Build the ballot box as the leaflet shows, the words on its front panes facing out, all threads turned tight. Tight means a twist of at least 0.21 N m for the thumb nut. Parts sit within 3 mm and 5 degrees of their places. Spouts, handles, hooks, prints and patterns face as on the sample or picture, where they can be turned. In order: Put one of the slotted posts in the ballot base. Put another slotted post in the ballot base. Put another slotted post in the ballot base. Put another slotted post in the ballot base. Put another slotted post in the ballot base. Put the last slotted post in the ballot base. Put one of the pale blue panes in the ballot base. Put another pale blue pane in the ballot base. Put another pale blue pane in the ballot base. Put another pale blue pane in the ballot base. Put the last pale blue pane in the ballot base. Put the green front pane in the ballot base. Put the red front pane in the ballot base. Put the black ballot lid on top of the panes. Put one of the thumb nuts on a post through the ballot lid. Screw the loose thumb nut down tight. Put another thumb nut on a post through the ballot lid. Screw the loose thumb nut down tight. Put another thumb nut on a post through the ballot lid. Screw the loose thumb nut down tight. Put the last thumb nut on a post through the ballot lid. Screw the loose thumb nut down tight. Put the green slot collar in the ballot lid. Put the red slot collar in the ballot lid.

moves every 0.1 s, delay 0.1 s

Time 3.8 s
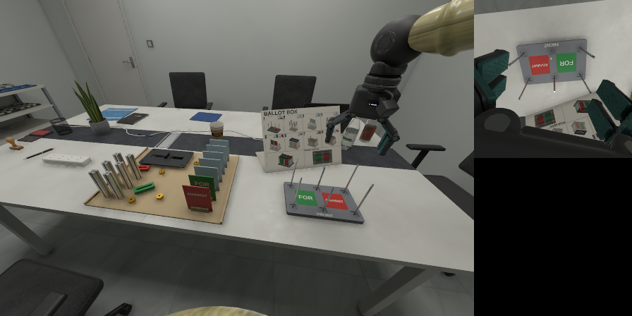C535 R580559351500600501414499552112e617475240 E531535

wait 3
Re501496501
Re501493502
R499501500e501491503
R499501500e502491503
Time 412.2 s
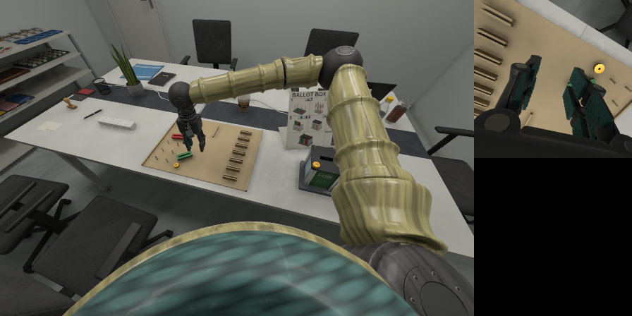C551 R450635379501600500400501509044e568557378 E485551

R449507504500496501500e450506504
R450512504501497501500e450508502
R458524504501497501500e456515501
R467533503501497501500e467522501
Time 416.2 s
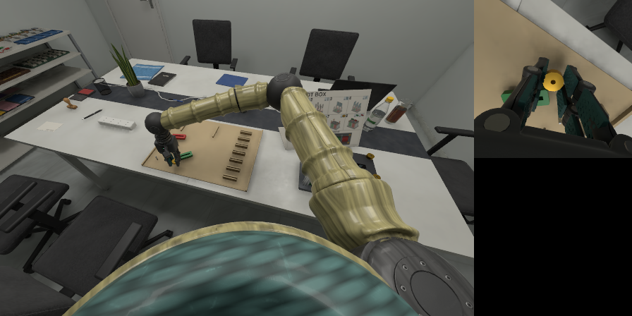C551 R423662381500600500400500498024e540572379 E485551

R500463499500483499500e504482500
R501462500499482500500e504481499
R502462501499481500500e506479499
R505465499500481500500e507482499
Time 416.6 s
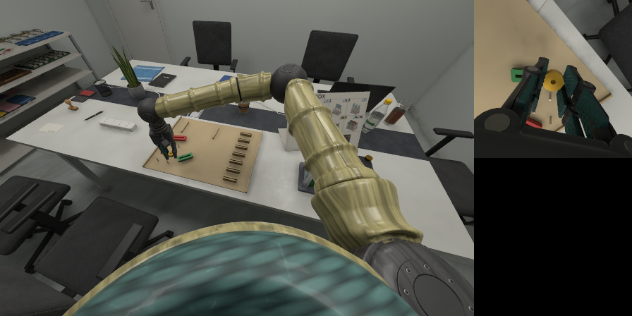C551 R424645382500600500404500472024e542564380 E485551

R508463500500481500500e511481499
R512468499500482499500e514485499
R518469501500482500500e519485499
R522472500499482500500e524487499
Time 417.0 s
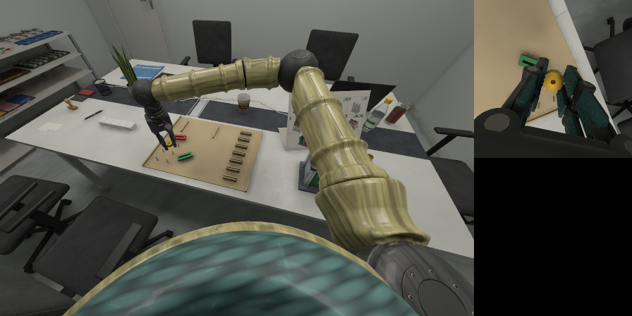C551 R428630381500600501416500446024e549556379 E485551

R522479499499484500500e522491499
R519487500500486499500e519495499
R517491500500484499500e517497499
R517492500500482500500e517498499
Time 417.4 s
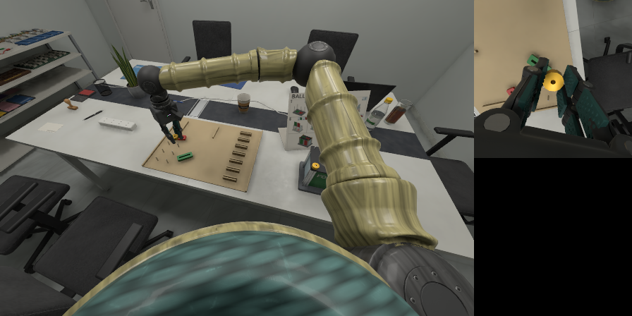C551 R437622381500600500432500427024e558554379 E485551

R520493500500482500500e520500499
R522495499499482500500e522502499
R526497500499482500500e524502498
R529497500500481500500e530500496
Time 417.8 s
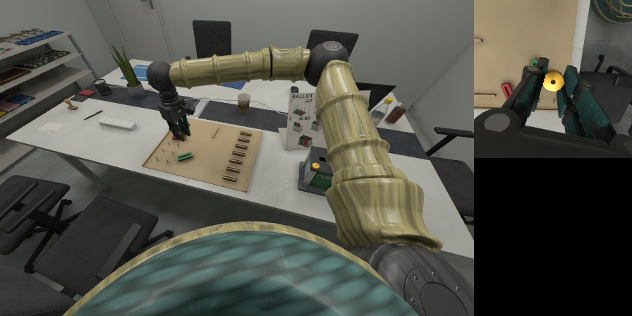C551 R446620381500600500455500411024e568555378 E485551

R534498500500482500500e533502495
R537498500500482499500e536503494
R538499500500481499500e537504493
R538500499499482499500e538502491
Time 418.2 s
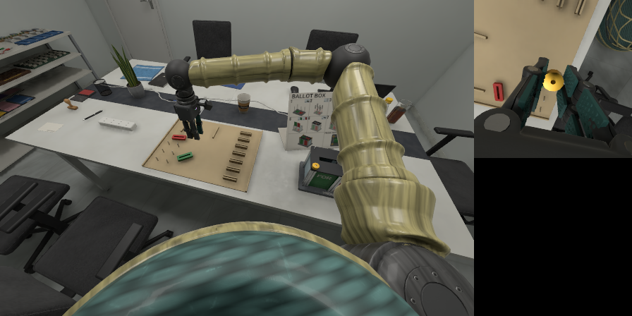C551 R462619381500600500482500402024e583555375 E485551

R538500499499482500500e536504490
R538500500500481500500e536505489
R538500500500481500500e537503487
R538500499499482499500e536503486
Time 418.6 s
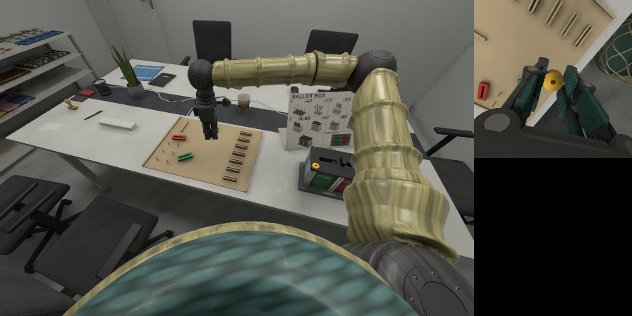C551 R479619381500600500510500401024e600557370 E485551

R538499499499482499500e535504485
R538499500500482499500e535504484
R538500499500481500500e535504482
R537500499500481500500e534504481
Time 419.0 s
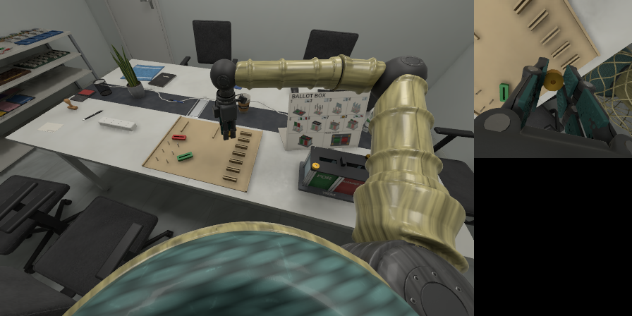C551 R496619381500600500537500407024e616559362 E485551

R538500500500482500500e535505479
R538499500500482499500e532505479
R538499500500481499500e531505478
R538499500500481500500e531506476
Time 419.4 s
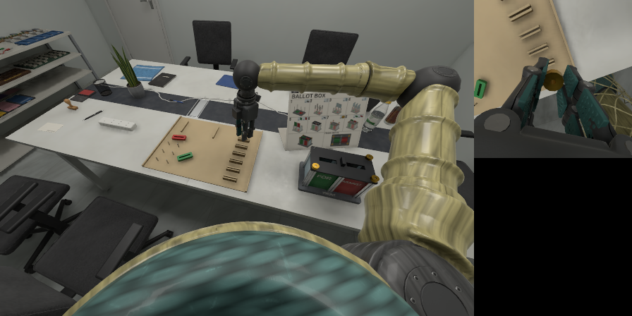C551 R513619381500600501562500422024e631561353 E485551

R537499499499482500500
R538500499499482500500
R537500500500481500500
R537499500500481500500
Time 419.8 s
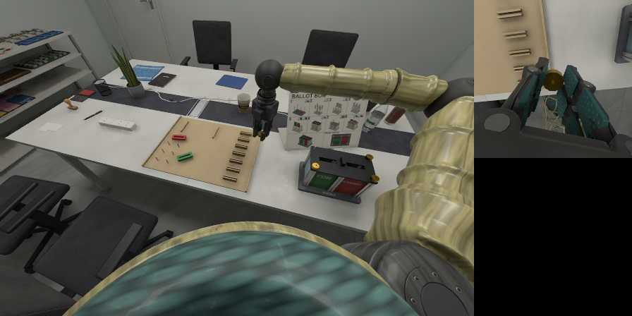C551 R530619380500600500582500442024e645563341 E485551

R537499499500482499500e527507472
R538500500500482499500e525510472
R538500500500481500500
R538499500500481500500
